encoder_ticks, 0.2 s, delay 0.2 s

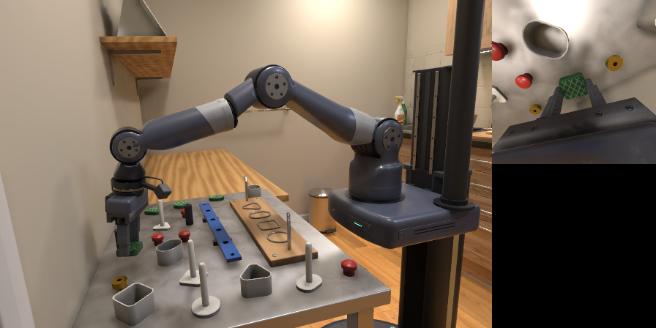R joints -6 71 32 -3 71 23, 741 56 48, 12 -4 -99, 29 96 0, 45. Torso joints 529. Base. Camera 644 725 342, -26 -95 -20, -96 27 -6
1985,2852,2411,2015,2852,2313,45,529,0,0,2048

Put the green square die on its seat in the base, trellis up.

1990,2688,2687,2020,2741,2273,35,529,0,0,2048
